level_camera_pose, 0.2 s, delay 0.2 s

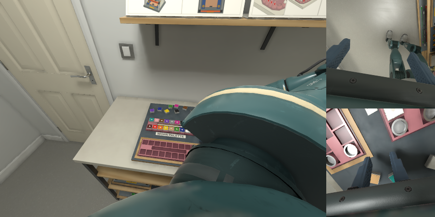R 202 531 387, -12 99 2, 34 2 94, 35. L -466 233 -161, 0 100 0, 62 0 79, 110. Base. Head -52 41. Camera 589, 0 66 75, 100 0 0
R550633347488599502534502594035 L383558210500600500562500579110 B500500500 E500500

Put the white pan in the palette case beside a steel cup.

R564633362495600501560502580035
